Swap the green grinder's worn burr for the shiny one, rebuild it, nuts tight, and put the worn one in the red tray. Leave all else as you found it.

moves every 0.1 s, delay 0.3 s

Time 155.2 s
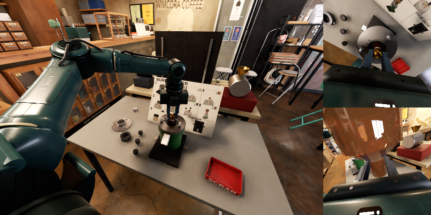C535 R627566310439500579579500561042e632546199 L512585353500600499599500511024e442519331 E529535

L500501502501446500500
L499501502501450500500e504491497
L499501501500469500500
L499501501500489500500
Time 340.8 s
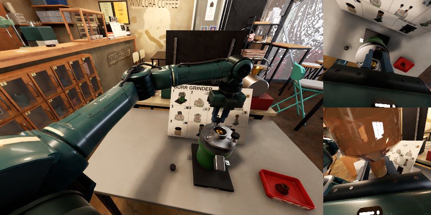C535 R618555293421500562562500579042e630543190 L557580340500600500599500486024e484535329 E529535

L500500500500553500500
L500500500500553500500
L500500500500554500500e499499500
L500500500500554500500
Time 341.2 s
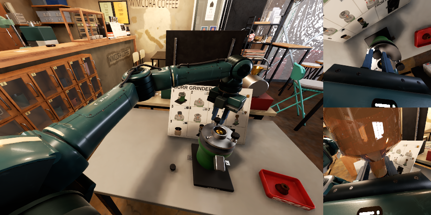C535 R618556293421500562562500579042e630543190 L557580340500600500557500418024e484536330 E529535

L500500500500554500500
L500500500500554500500
L500500500500553500500e500500500
L500500500500553500500
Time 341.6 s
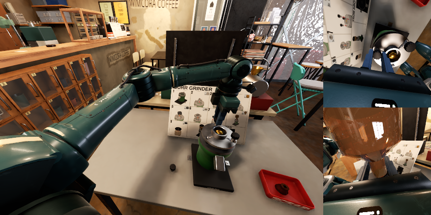C535 R618556293421500562562500579042e630543191 L557580340500600500479500402024e484537330 E529535

L500500500500554500500
L500500500500554500500
L500500500500553500500e499497499
L500500500500553500500
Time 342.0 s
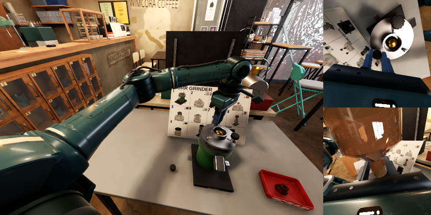C535 R618556293421500562562500579042e631543191 L557580340500600500415500448024e484538330 E529535

L500500500500554500500
L500500500500554500500
L500500500500553500500
L500500500500550499500e499498501
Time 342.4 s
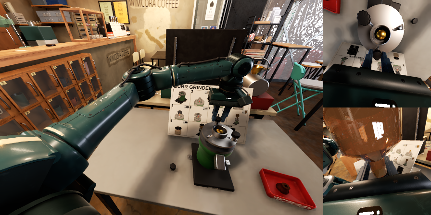C535 R618554293421500562562500579042e630543190 L557579340500600500404500526024e484536329 E529535

L500500500500531499500
L500500500500511500500
hold
hold
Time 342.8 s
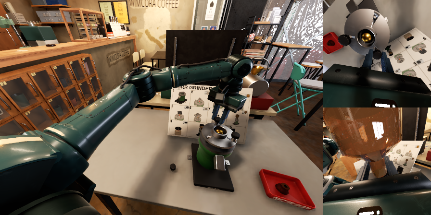C535 R618555293421500562562500579042e630543190 L557580340500600500448500585024e484537329 E529535

L500500500500476500510
L500500500500453500509
L500500500500446500500
L500500500500446500500e499497500
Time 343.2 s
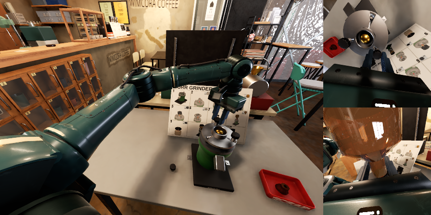C535 R618555293421500562562500579042e630543191 L557580340500600500447500585025e484537329 E529535

L500500500500446500500
L499499500500445500500
L499500500500445500500
L500500500500445500500e500498500
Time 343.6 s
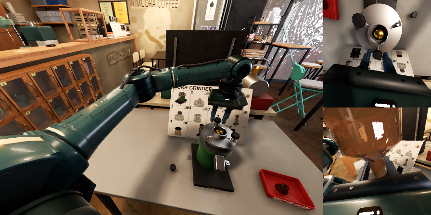C535 R618555293421500562562500579042e630543190 L557580340500600500402500519033e484537329 E529535

L500500500500446500500
L500500500500446500500
L500500500500445500500e500498500
L500500500500445500500
